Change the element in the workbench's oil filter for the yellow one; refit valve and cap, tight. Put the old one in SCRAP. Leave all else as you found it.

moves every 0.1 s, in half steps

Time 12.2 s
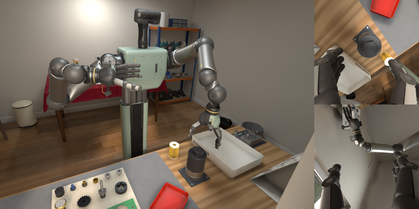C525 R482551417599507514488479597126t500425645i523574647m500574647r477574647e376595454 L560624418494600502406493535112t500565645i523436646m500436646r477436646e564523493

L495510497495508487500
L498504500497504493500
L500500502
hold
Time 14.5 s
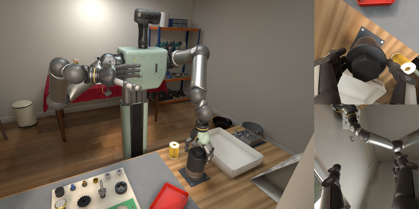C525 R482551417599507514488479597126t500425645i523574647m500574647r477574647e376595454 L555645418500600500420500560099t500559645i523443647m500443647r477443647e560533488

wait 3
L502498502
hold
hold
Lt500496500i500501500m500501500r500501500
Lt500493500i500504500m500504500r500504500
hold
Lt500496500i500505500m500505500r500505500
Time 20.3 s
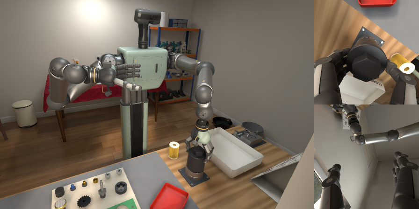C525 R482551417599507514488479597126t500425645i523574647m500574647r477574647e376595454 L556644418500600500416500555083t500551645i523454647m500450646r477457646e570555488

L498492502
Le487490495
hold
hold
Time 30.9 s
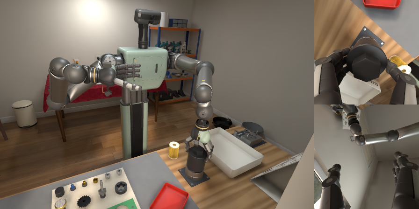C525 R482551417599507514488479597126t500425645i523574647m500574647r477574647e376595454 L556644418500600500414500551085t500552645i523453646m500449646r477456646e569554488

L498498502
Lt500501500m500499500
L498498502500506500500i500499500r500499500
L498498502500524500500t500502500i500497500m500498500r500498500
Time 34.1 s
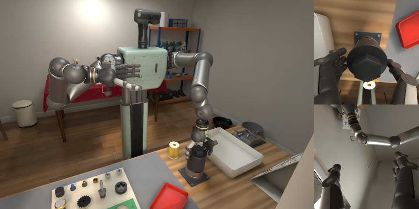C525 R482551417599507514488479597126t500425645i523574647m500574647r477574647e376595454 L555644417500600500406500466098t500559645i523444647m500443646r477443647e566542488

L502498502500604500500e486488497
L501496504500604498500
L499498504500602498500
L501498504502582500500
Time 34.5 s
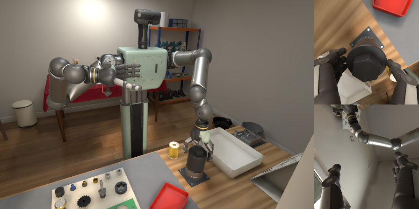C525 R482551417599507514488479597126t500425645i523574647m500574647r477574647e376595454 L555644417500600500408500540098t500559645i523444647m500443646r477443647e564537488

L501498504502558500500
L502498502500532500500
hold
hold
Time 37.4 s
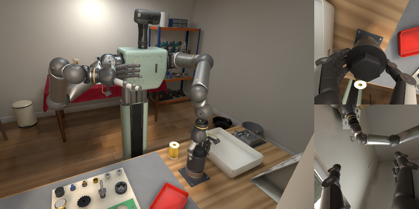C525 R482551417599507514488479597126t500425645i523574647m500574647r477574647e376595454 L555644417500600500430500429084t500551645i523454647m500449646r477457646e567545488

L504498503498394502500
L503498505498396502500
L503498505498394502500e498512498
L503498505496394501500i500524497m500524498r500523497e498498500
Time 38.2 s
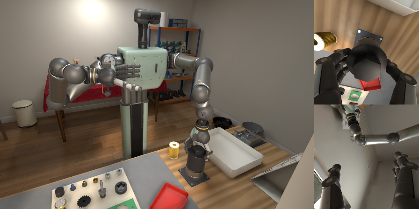C525 R482551417599507514488479597126t500425645i523574647m500574647r477574647e376595454 L555643417499600501573502431084t500551644i523455646m500450646r477457646e567549487

L502498509496396497500e500500500
L502498509496396497500e500498500
L500498508496396497500e500498500
L500498510498396498500e493502496
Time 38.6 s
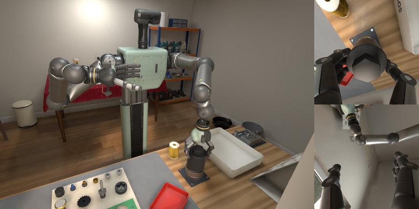C525 R482551417599507514488479597126t500425645i523574647m500574647r477574647e376595454 L555643417499600500600501503084t500551644i523455646m500450646r477457646e569549488

L500498510498394498500e493504496
L498498510498394498500e491504496
L498498510500394498500e491500496
L498498510500394498500e483502493
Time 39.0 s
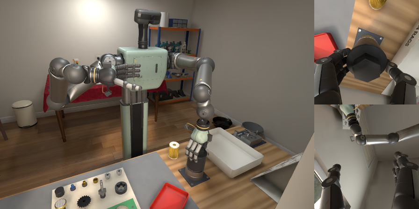C525 R482551417599507514488479597126t500425645i523574647m500574647r477574647e376595454 L556643417499600499567501574084t500551644i523454646m500449646r477457646e569548488

L496498509500396498500e485504493
L496498507500396500500e491504496
L496496507500396500500e485504493
L496496507500398500500e485506493
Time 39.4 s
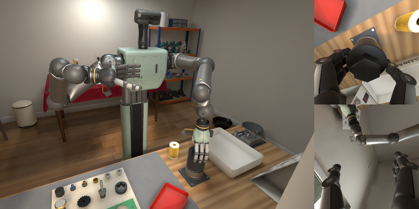C525 R482551417599507514488479597126t500425645i523574647m500574647r477574647e376595454 L556643417500600500495500600084t500551644i523454646m500449646r477457646e569549488

L495494505500396500500e491512494
L495492505498396502500
L495492503498408502500
L497490504500428500500
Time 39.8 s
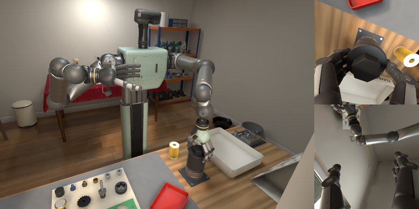C525 R482551417599507514488479597126t500425645i523574647m500574647r477574647e376595454 L556643418500600500428500569084t500551644i523454647m500449646r477457646e570552488

L497490504500454500500
hold
L499500504500496500500
hold
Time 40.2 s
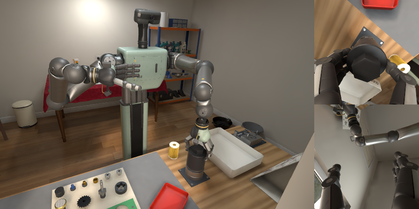C525 R482551417599507514488479597126t500425645i523574647m500574647r477574647e376595454 L555642417500600500415500553084t500551644i523454646m500449646r477457646e569553487

hold
hold
hold
Rr500505498
Rr500514493
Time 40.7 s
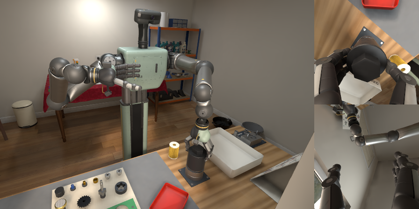C525 R482551417599507514488479597126t500425645i523574647m500574647r477574646e376595454 L555642417501600501415500553084t500551644i523454646m500449646r477457646e569553487

Rr500523487
hold
Rr500513491
Rr500510492
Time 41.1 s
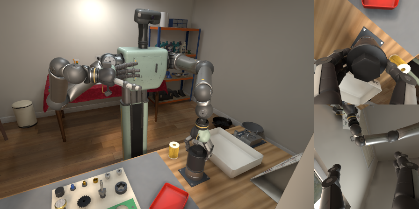C525 R482551417599507514488479597126t500425645i523574647m500574647r477596635e376595454 L555642417501600501415500553084t500551644i523454647m500449646r477457646e569553487

L501496504
hold
R501500504t500502500i500499500m500499500 L501494504
R507506504493496503500t500505500i500495500m500495500 L499478504
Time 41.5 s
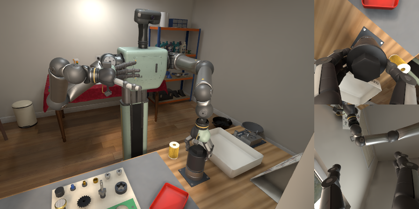C525 R482551417599507514488479597126t500425645i523573647m500573647r477602629e376595454 L555642417500600501415500553084t500551644i523454646m500449646r477457646e569553487

R515512505485492505500t500508500i500492500m500492500 L499454504498502502500e498466502
R521520506476488507500t500510500i500490500m500490500 L501426504498508502500e497436505
R527528507470486508500t500510500i500489500m500489500 L505406507498512500500e490418508
R527530506468484508500t500509500i500489500m500489500 L521406516495512495500e511418525
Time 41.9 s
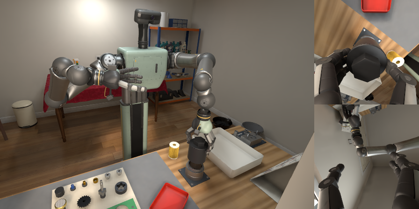C525 R486556418597515520480494598109t500435645i523562647m500562647r477602629e376589451 L555628417500600499418500557084t500551644i523454646m500449646r477457646e570540490

R529530506467484510500t500507499i500489499m500489499 L544420527488512489500e547438542
R531530506467484512500t500506499i500490499m500490499 L572454539480512486500e590480561
R535532507467484512500t500506500i500496500m500496500 L593484547473510482500e616522574
R535532507467484510500t500507500i500496500m500496500 L602498551469508480500e613530586
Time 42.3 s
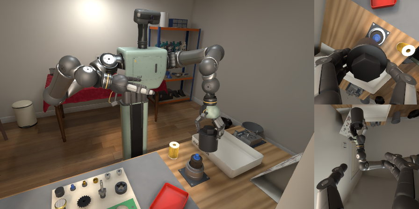C525 R493563418592528527467516593090t500442645i523551646m500551646r477602629e381582444 L570617424511598485424518563084t500551644i523454646m500449646r477457646e588534503

R531530506467484510500t500503501i500496501m500496501e524472474 L598498548469508480500e596520591
R527530506467484510500t500513501i500485500m500485500r500496503e521464476 L594496550471508480500
R525530505467486510500t500499500i500499500m500499500r500501500e521464478 L590496549471508480500
R527532506467486510500t500502499e525466476 L590498549471508480500e567532605
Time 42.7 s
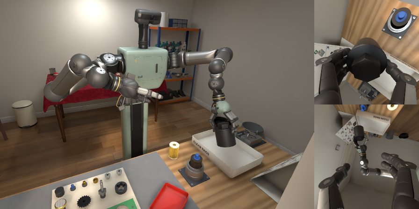C525 R499571419586541530455535582074t500450646i523542647m500542647r477600631e385576440 L592616433524589462433544560084t500551644i523454646m500449646r477457646e607538525

R531532508467484510500t500499499e527466477 L587500546473508480500
R533532507467484510500t500501499i500504500m500504500e529464475 L571502535478504485500
R531532506467484510500e533470476 L548500524485502491500
R527530506469484510500e532474482 L520498512493502495500
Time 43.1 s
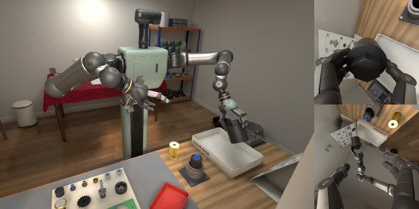C525 R506579420579555528442550565082t500449645i523549647m500549647r477603629e390569435 L608616440532579447441560554084t500551644i523454646m500449646r477457646e616544544

R527532506467484510500e535474480 L503496505
R528532504467486510500e536478481
R529532508467484510500e536476483
R529532508467484510500e534472482
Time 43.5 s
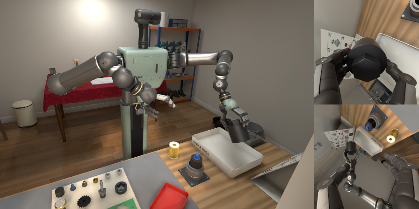C525 R513586421571567523431558543082t500449645i523549647m500549647r477603629e397563432 L608616440532578446442561554084t500551644i523454646m500449646r477457646e617544545

R529530508467484510500
R529532508467484510500
R529532508467486510500
R529532508467486510500e537476489
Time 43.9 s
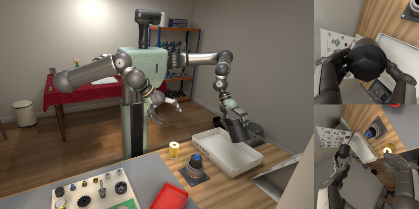C525 R519594421563576514423560520082t500449645i523549647m500549647r477603629e405560429 L608616441532578446442561554084t500551644i523454646m500449646r477457646e617544545

R529532508465484509500e537474489
R527532506467484510500e539480489
R527532507467484510500e543490490
R529534508467484510500
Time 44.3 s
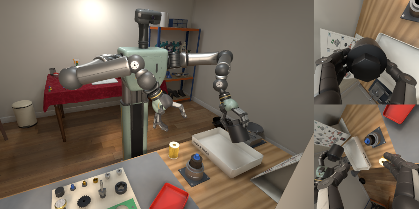C525 R526602422556583501417556495082t500449645i523549647m500549647r477603629e413555427 L608616441532578446442561554084t500551644i523454646m500449646r477457646e617544545

R529532508467484510500
R527534507467484510500
R527534507467484510500
R527534507467484510500
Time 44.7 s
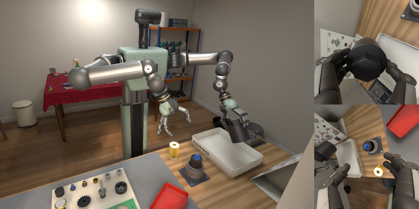C525 R532609423550585487416546471082t500449645i523549647m500549647r477603629e423555426 L608616441532578446442561554084t500551644i523454646m500449646r477457646e617544545

R527532506467484510500
R527532506467484510500
R527532507468486508500
R527534507468484508500
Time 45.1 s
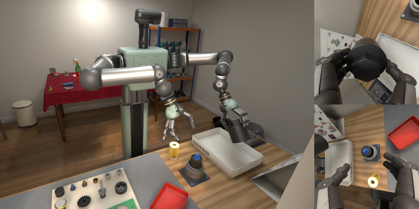C525 R539617424547584472418530452082t500449645i523549647m500549647r477603629e434555426 L608616441532578446442561554084t500551644i523454646m500449646r477457646e617544545

R527536507467484510500
R527536506465484509500
R527536506467484510500
R534546495472486509500
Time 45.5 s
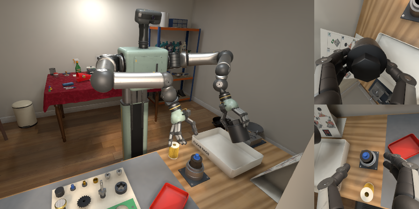C525 R546625424545579458423510437082t500449645i523549647m500549647r477603629e445557427 L608616441532578446442561554084t500551644i523454646m500449646r477457646e617544545

R538554483476488505500
R531548478485494503500
R521534478
R508516489
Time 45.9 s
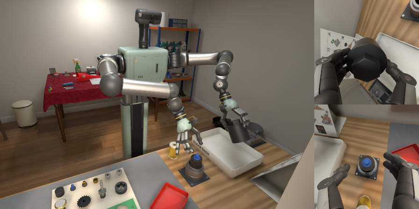C525 R553635420544575451427499432082t500449645i523549647m500549647r477603629e453562429 L609616441532578446442561554084t500551644i523454646m500449646r477457646e617544545

R498502498
hold
hold
hold
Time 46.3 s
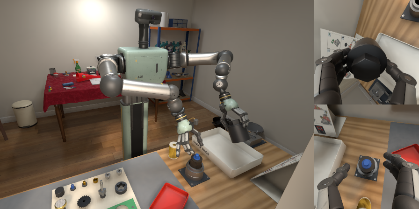C525 R553636420545575451427500432082t500449645i523549647m500549647r477603629e452562429 L608616441532578446442561554084t500551644i523454646m500449646r477457646e617544545

hold
L496498499
R495496503 L494498499
hold
hold
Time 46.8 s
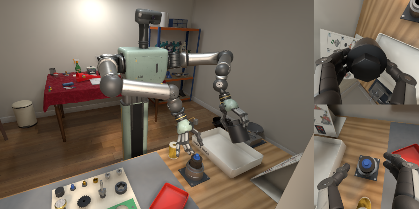C525 R553636420545575451427500432082t500449645i523549647m500549647r477603629e452562429 L608616440532578446442561554084t500551644i523454646m500449646r477457646e617544545

L496496501
hold
R500508500t500504500i500497500m500497500
R505530497t500506500i500495500m500495500
R507550495
